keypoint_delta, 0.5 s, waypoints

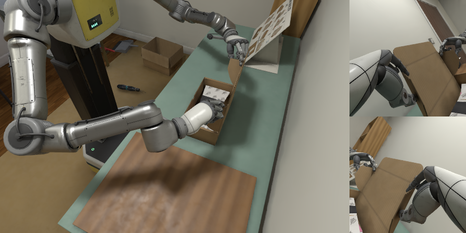R 139 540 469, 64 63 44, 61 -76 21, 29, tips 13 19 134, 18 82 135, 7 47 75, -11 44 66. L 265 537 740, 7 64 -77, -22 76 61, 31, tips 13 -18 134, 18 -83 135, 7 -47 76, -11 -43 68. Base. Camera 1525, 0 76 65, 100 0 0

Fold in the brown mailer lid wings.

R487507523521494486531477465t499494500i499506500m500500506r500500505 L471507494526497494553476498t499506500i498491500m500500504r500500502 B500500500
